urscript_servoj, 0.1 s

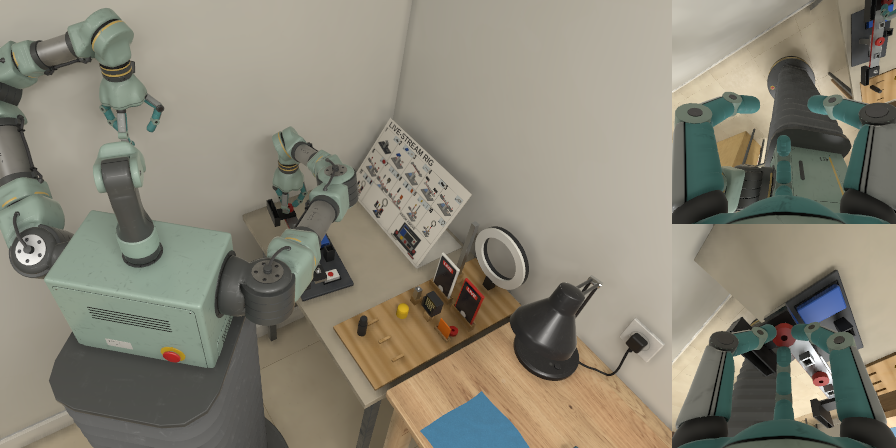R joints 84 16 -101 61 -116 90 -41, 614 -122 168, 0 0 -100, -51 -86 0, 22, tips 0 -19 146, 16 9 146, -17 10 146. L joints 124 38 -79 108 -107 142 -22, 364 171 571, -1 0 -100, 69 -72 -1, 59, tips 0 38 139, 32 -19 139, -32 -19 139. Torso joints 493. Base. Camera -520 -392 1340, 68 7 -73, 17 -98 6
servoj([1.4640, 0.2866, -1.7657, 1.0605, -2.0164, 1.5717, -0.7203]) # right
rq_move(215) # right
set_thumb([0.000, -0.019, 0.146]) # right
set_index([0.016, 0.009, 0.146]) # right
set_middle([-0.017, 0.010, 0.146]) # right
servoj([2.1711, 0.6593, -1.3718, 1.8772, -1.8749, 2.4850, -0.3897]) # left
rq_move(149) # left
set_thumb([0.000, 0.038, 0.139]) # left
set_index([0.032, -0.019, 0.139]) # left
set_middle([-0.032, -0.019, 0.139]) # left
set_torso([0.493])
set_base([0.000, 0.000, 0.0000])

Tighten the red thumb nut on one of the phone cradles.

servoj([1.4323, 0.2889, -1.7053, 1.0587, -2.0856, 1.6116, -0.1337]) # right
rq_move(241) # right
set_thumb([0.000, -0.016, 0.145]) # right
set_index([0.010, 0.007, 0.144]) # right
set_middle([-0.012, 0.006, 0.144]) # right
servoj([2.1689, 0.6604, -1.3709, 1.8792, -1.8751, 2.4837, -0.3879]) # left
set_thumb([0.000, 0.038, 0.140]) # left
set_index([0.033, -0.019, 0.139]) # left
set_base([0.000, 0.000, -0.0002])
